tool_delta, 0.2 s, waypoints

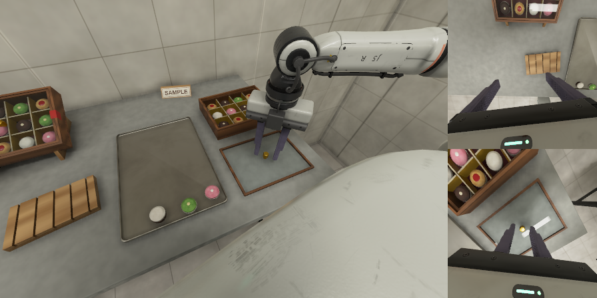R 117 378 316, 0 100 0, 93 0 -36, 40. L -469 208 108, 0 100 0, 83 0 55, 128. Head -33 49. Camera 410, 0 76 65, 100 0 0

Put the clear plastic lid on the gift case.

R499500509500500500473 L500500500500500500500
